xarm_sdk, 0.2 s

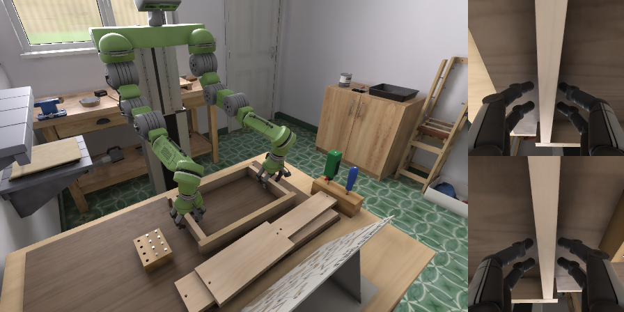R 602 -188 43, -26 0 -96, 0 -100 0, 38, tips 18 -27 147, 18 27 146, -18 27 146, -18 -27 146. L 601 206 43, -26 0 -96, -1 -100 0, 38, tips 18 27 147, 18 -27 147, -18 -27 146, -18 27 146. Base. Camera 1229 -412 700, -70 49 -52, 57 82 -1
right.set_servo_cartesian([601.7, -187.9, 43.2, -179.8, 15.3, -0.1])
right.set_gripper_position(256)
right.move_thumb(18.4, -27.3, 146.6)
right.move_index(18.4, 26.7, 146.3)
right.move_middle(-18.4, 26.7, 146.4)
right.move_ring(-18.4, -27.0, 146.3)
left.set_servo_cartesian([600.9, 205.8, 43.3, 179.9, 15.3, -0.4])
left.set_gripper_position(257)
left.move_thumb(18.5, 26.9, 146.9)
left.move_index(18.4, -27.2, 146.5)
left.move_middle(-18.4, -27.0, 146.4)
left.move_ring(-18.4, 26.6, 146.3)
base.move(0.0, 0.0, 0.0)

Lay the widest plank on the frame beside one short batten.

right.set_servo_cartesian([603.5, -188.1, 48.8, -179.7, 15.3, 0.0])
right.set_gripper_position(262)
right.move_thumb(18.4, -27.4, 146.6)
right.move_index(18.4, 27.7, 146.3)
right.move_middle(-18.4, 27.7, 146.4)
right.move_ring(-18.4, -28.1, 146.3)
left.set_servo_cartesian([600.9, 205.6, 43.2, 179.9, 15.3, -0.4])
left.set_gripper_position(255)
left.move_index(18.4, -27.3, 146.5)
left.move_middle(-18.4, -27.1, 146.3)
left.move_ring(-18.4, 27.0, 146.2)
